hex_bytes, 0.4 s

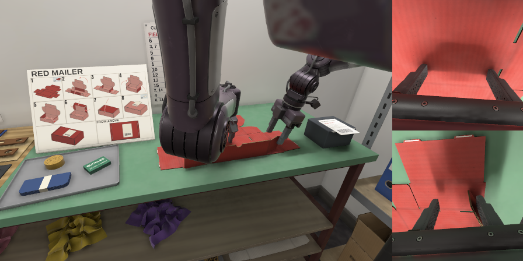R 289 386 668, -23 97 8, 24 14 -96, 62. L 75 418 677, -6 96 26, -97 0 -23, 100. Base. Camera 434, 0 48 88, 100 0 0

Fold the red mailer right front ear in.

5986418C480D70D7FE7097FC800803800800800174800800800
